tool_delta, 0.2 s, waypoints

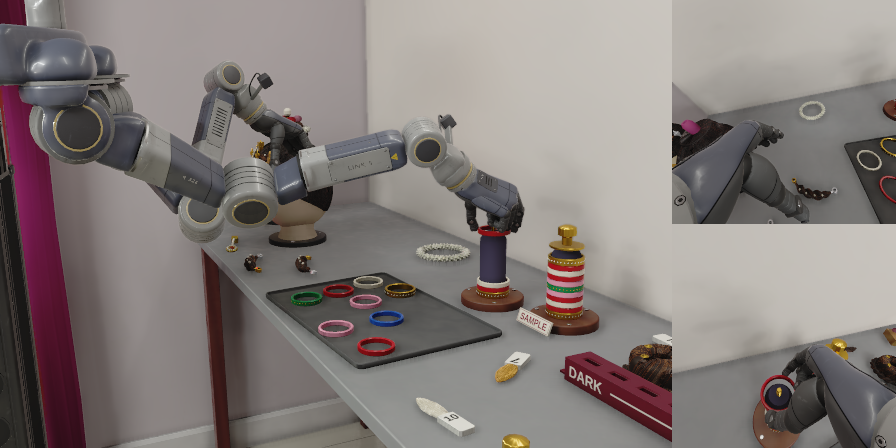R 280 303 1272, 14 84 52, 97 0 -25, 37, tips 16 9 125, 15 79 126, 6 43 69, -10 41 61, -22 41 55. L -93 227 1547, 22 94 -26, -75 0 -66, 96, tips 15 12 123, 21 -106 124, 4 -106 125, -13 -107 122, -28 -104 102. Base. Camera 1209, -1 22 97, 100 3 0

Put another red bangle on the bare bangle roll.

R484500525500500500486t499505500i500496500m500500501r500500500l500500500 L500500500 B500500500
